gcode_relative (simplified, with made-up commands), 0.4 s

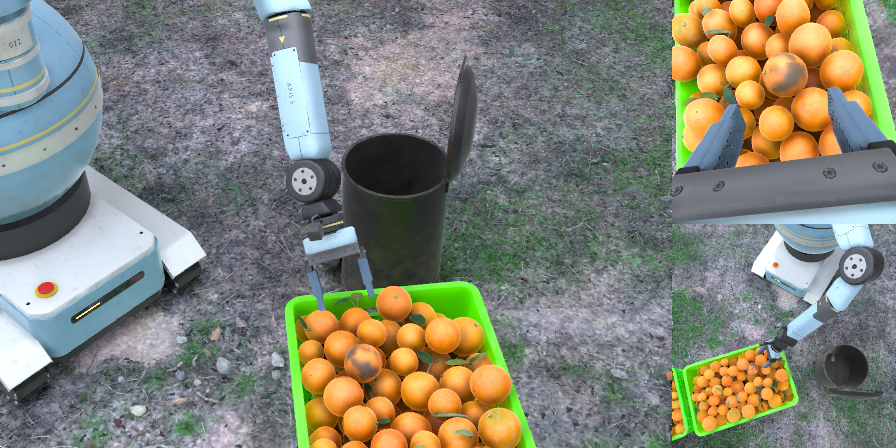R 855 186 362, 61 -30 -73, -64 -73 -23, 82. Camera 1530 -606 1435, -50 57 -65, 75 66 0

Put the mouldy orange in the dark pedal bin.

G91 G1 X2.2 Y-1.0 Z-9.2
